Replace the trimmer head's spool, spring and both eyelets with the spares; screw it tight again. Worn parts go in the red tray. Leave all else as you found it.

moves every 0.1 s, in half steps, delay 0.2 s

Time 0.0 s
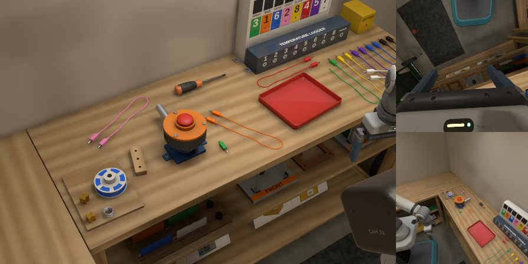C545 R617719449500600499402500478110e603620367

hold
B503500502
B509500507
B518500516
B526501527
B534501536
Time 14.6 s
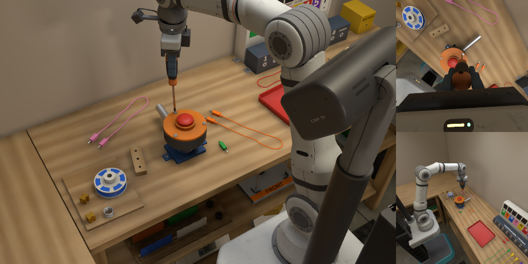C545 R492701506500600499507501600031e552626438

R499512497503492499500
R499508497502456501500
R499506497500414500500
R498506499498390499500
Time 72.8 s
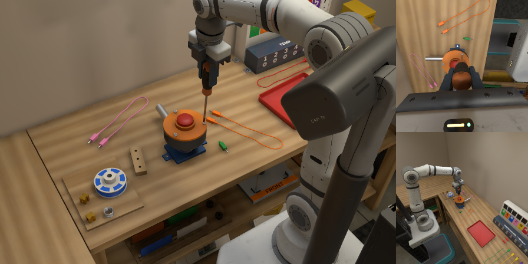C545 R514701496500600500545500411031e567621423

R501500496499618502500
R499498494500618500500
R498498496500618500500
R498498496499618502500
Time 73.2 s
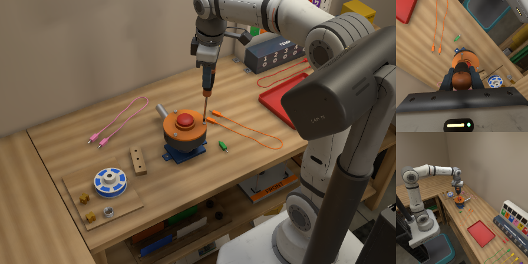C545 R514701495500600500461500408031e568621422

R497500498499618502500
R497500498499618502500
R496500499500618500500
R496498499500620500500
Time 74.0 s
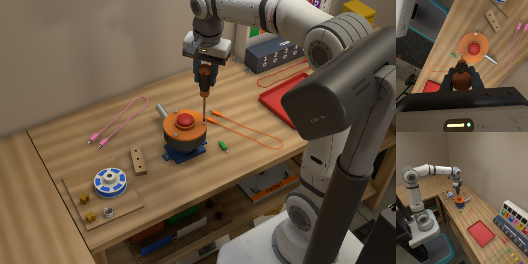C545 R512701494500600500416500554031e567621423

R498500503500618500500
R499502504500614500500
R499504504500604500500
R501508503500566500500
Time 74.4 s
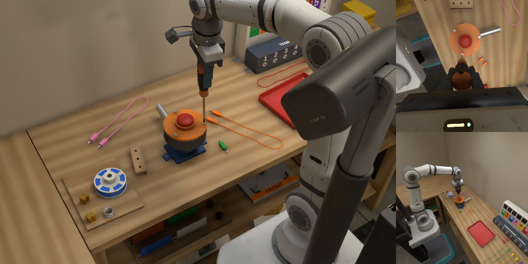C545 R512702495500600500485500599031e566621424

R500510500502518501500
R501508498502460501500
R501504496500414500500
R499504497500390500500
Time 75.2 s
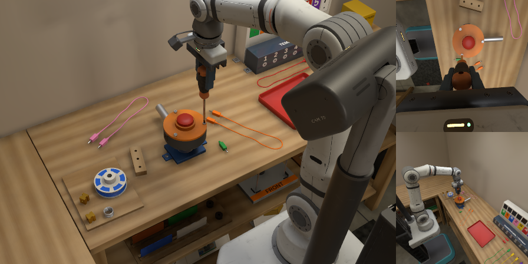C545 R513703494500600500428500570031e567621423

R503504499500378500500
R503504499501380498500
R503504499501380498500
R503504502500380500500
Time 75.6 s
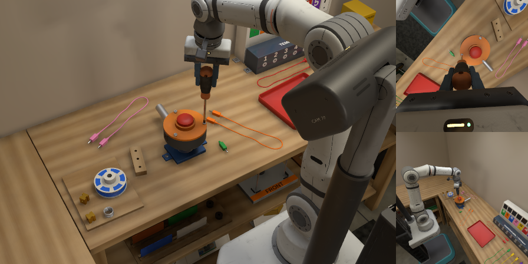C545 R513703494500600500401500490031e567621423

R504504505500380500500
R502504504500378500500
R502504504500378500500
R501504506500380500500
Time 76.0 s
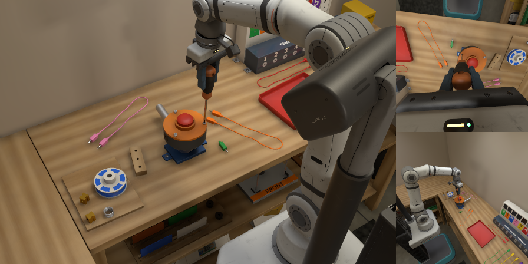C545 R514703495500600500444500417031e567621423

R499504504500380500500
R499504504500378500500
R498504503500378500500
R497504505500380500500
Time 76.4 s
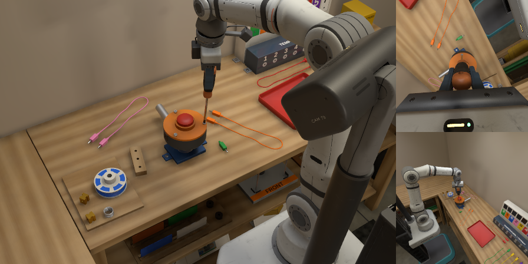C545 R515703496500600500527500404031e567621423

R495504504500380500500
R496504502500384500500
R496504502500394500500
R497504501500432500500
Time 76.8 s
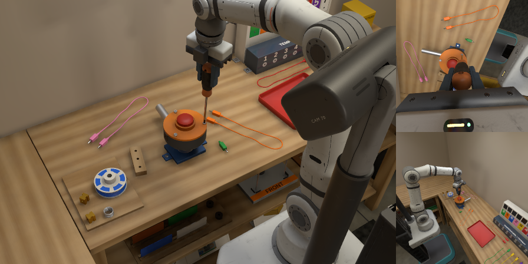C545 R514703496500600500590500457031e567621424

hold
R500504500500494500500
hold
hold
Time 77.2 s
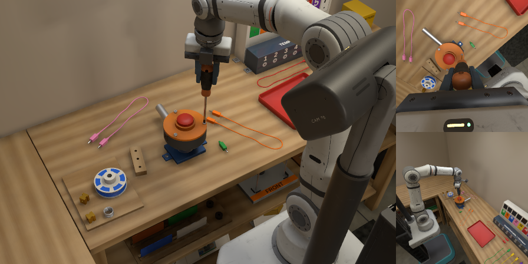C545 R514703497500600500599500485031e566621424

R498498499
R499494497500506500500
R502490497500544500500
R502492497499584502500
R504496498500608500500
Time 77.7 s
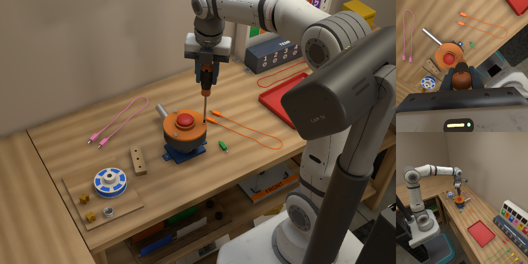C545 R514702496500600500598500480031e567621424

R502498497500616500500
R503498495500618500500
R502498494500618500500
R501500496500618500500
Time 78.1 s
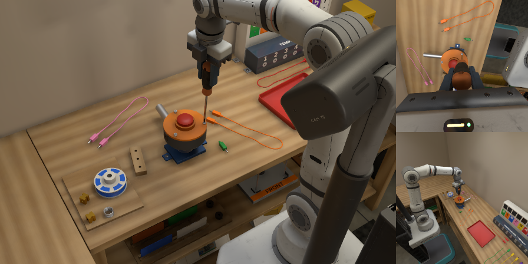C545 R514701496500600500555500416031e567621423

R498500496500618500500
R498500496499618502500
R498500496499618502500
R498500496500618500500
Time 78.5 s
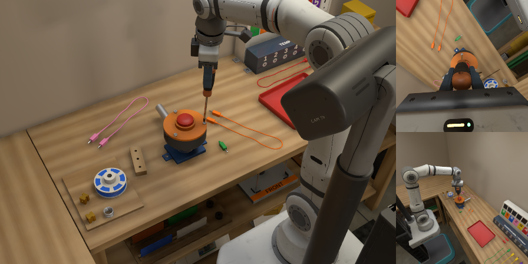C545 R514701495500600500472500404031e568621422

R497498498500618500500
R497498498500618500500
R496500499499620502500
R496500499499620502500
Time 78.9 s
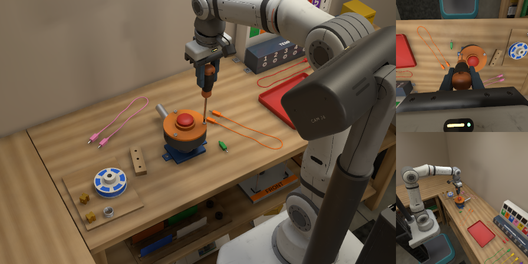C545 R513701494500600500409500460031e568621422

R496500502500618500500
R496498502500618500500
R496498502502618501500
R498500503502618501500
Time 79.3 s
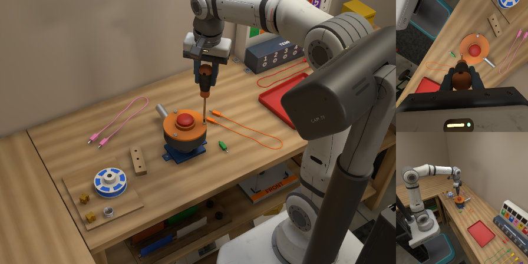C545 R513701494500600500410500544031e567621423

R499500504499618502500
R499502504499614502500
R501504503500604500500
R500508500500566500500
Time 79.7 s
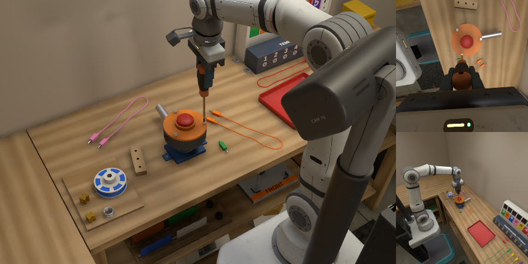C545 R512701495500600500475500597031e567621423

R500512500500518500500
R501508498500460500500
R499506497500414500500
R501506496498390499500
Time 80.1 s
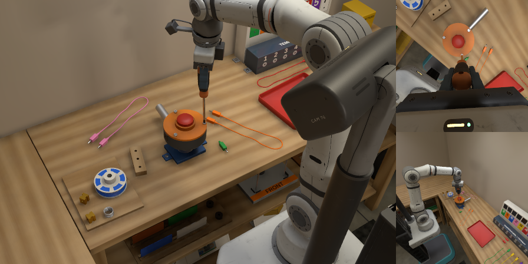C545 R512703495500600500502500600031e566621424

R501506496498382499500
R502506497500380500500
R502506497500378500500
R503506499500378500500
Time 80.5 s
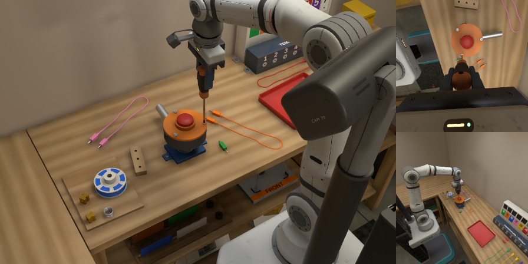C545 R512703494500600500436500577031e567621423

R503506499498380499500
R503506499500380500500
R503506499500380500500
R503506502500380500500
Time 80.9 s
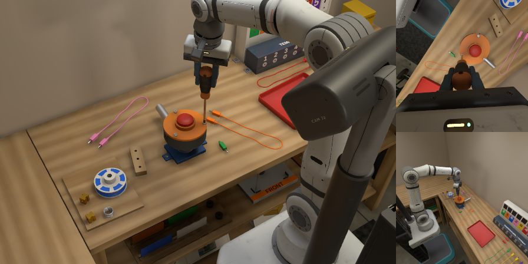C545 R513703494500600500400500501031e567621422

R502506504500378500500
R502506504500378500500
R502506504500380500500
R499506504500380500500
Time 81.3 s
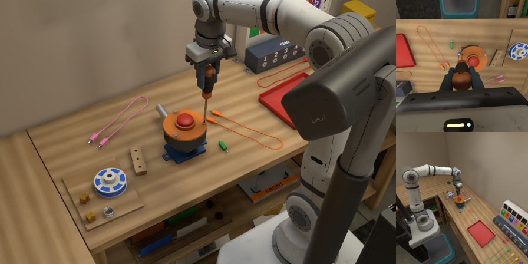C545 R514703494500600500435500424031e568621422

R499506504500380500500
R499506504500378500500
R497506505500378500500
R497506505500380500500
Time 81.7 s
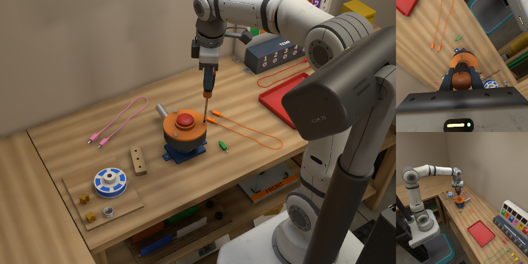C545 R515703495500600500516500401031e567621423

R495506504500380500500
R496506502500382500500
R494506501500394500500
R497506501500432500500
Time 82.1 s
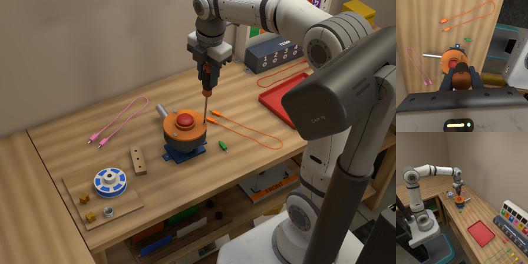C545 R514703496500600500585500448031e567621424

hold
hold
hold
R497498501
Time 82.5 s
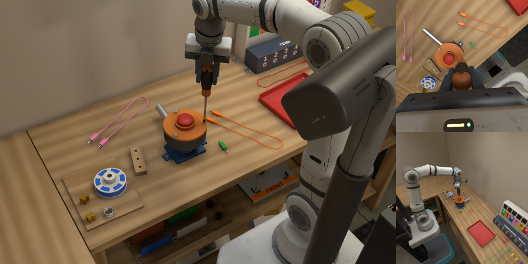C545 R514703496500600500599500485031e567621424

R499492502498506499500
R500490500500542500500
R504492498499584502500
R505496496499608502500
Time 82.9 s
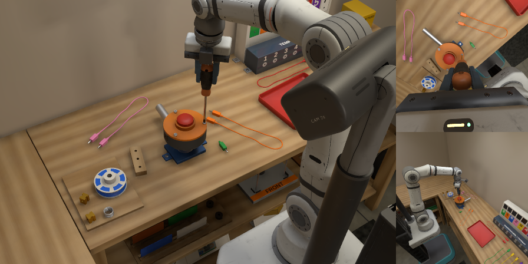C545 R514702497500600500596500473031e567621424

R502498497500616500500
R501500496500618500500
R501500496500618500500
R501500496500618500500
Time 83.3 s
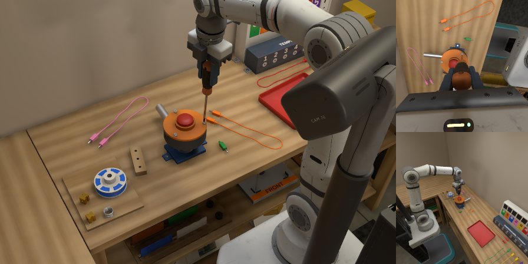C545 R514701496500600500555500416031e567621423

R501498496500618500500
R499498494499618502500
R498500496499618502500
R497500498499618502500
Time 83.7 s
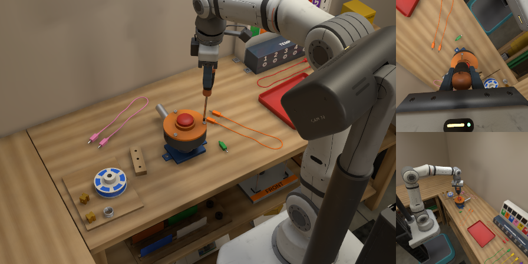C545 R514701495500600500472500404031e568621422

R495500497500618500500
R495498497500620500500
R496498499499620502500
R497500501499618502500
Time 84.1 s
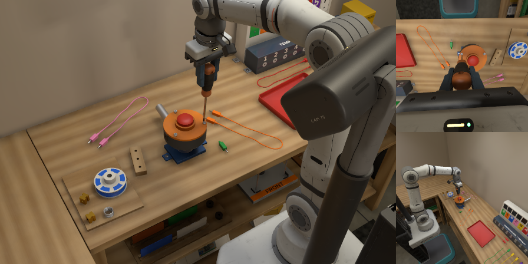C545 R513701494500600500409500459031e567621422

R497500501500618500500
R496500502500618500500
R496500502499618502500
R498500503499618502500
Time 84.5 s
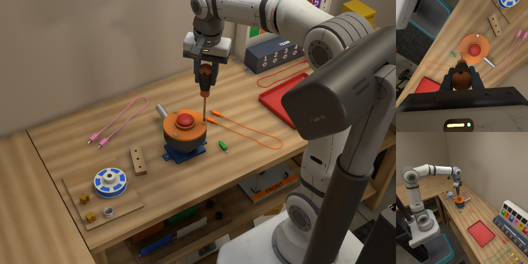C545 R513701494500600500410500544031e567621423

R498498503500618500500
R499500504500616500500
R499504504502604501500
R501510503502564501500
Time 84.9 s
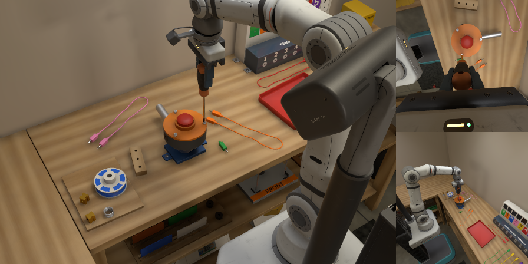C545 R512701495500600499475501597031e566621424

R500512500500516500500
R498508499500460500500
R499506497500416500500
R501506496500390500500
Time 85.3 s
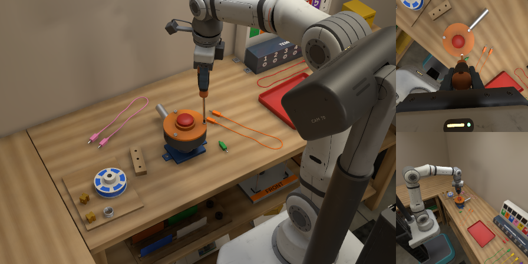C545 R512703496500600500509500600031e566621424

R501506496500382500500
R502506497500380500500
R502506497500380500500
R503504499500380500500
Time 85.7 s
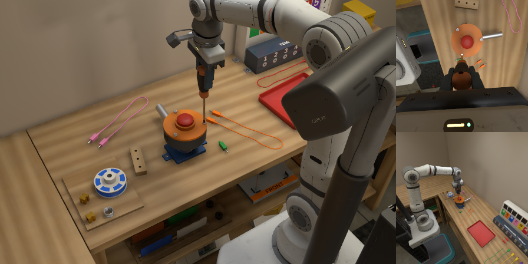C545 R512703495500600500436500577031e567621423

R503504499500378500500
R504504501500378500500
R504504501502380501500
R503504502502380501500
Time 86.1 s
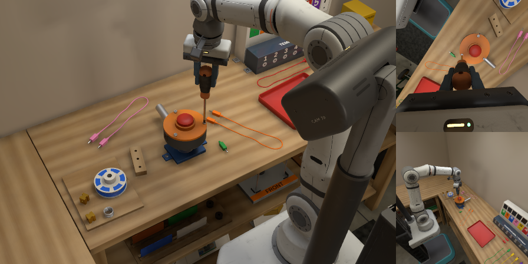C545 R513702494500600500400500501031e567621423

R502504504500378500500
R501504506500378500500
R499504504502380501500
R499504504502380501500
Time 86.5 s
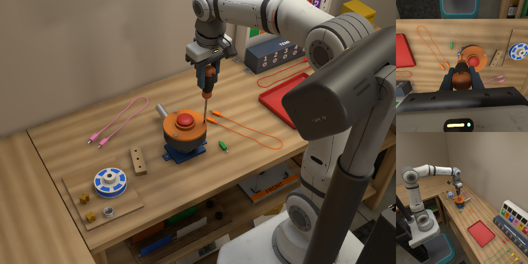C545 R514702495500600499435500424031e567621423

R499504504502378501500
R498504506500378500500
R497504505500380500500
R497504505500380500500
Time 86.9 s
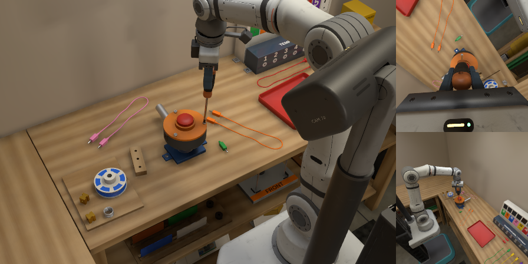C545 R515702495500600500516500401031e567621423

R496504502502380501500
R496504502502382501500
R496504502500394500500
R496504502500432500500
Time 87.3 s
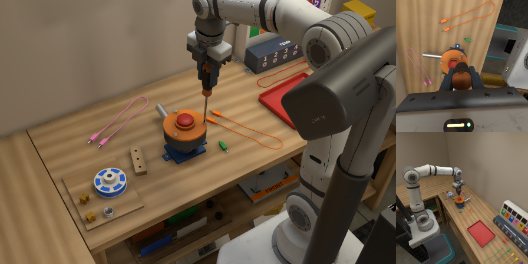C545 R514702496500600500585500448031e567621424

hold
hold
hold
R499498502
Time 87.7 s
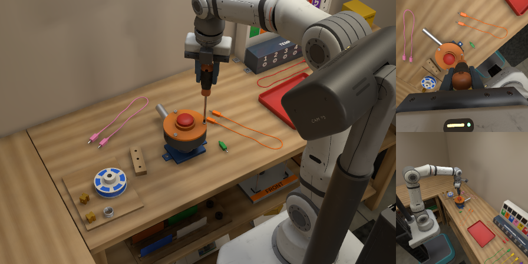C545 R514702497500600500599500485031e566621424

R500494500500506500500
R500492500500542500500
R504492498501584503500
R504494498499608502500
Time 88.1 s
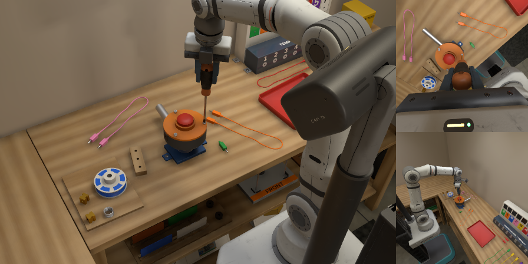C545 R514702497500600500598500480031e567621424

R505498496500616500500
R502500497500618500500
R502500494500618500500
R500500493499618502500
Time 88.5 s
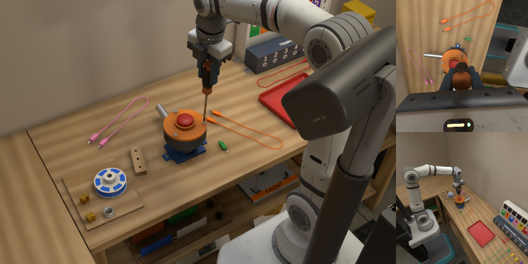C545 R514701496500600500555500416031e567621423

R499500494499618502500
R498498496499618502500
R498498496498618499500
R498500496498618499500
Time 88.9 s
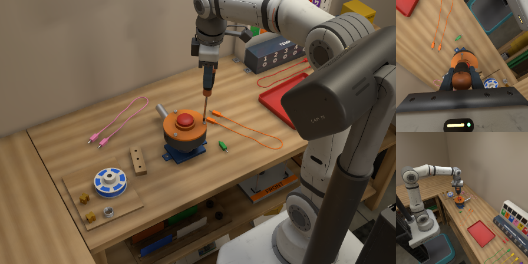C545 R514701495500600500472500404031e568621422

R497500498500618500500
R497500498501618503500
R496498499501620503500
R496498499499620502500
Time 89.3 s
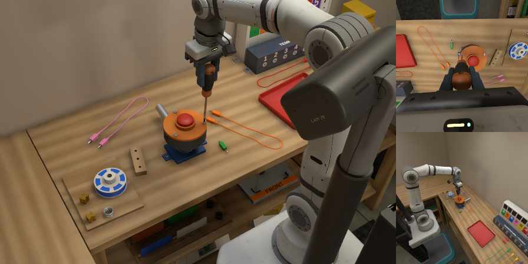C545 R514701494500600500409500459031e568621422

R494500501500618500500
R496500502500618500500
R496500502499618502500
R498498503499618502500
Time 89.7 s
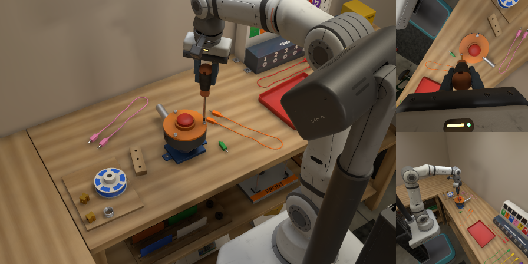C545 R513701494500600500410500544031e567621423

R498500503500618500500
R499502504500616500500
R499504504500604500500
R501508503500564500500
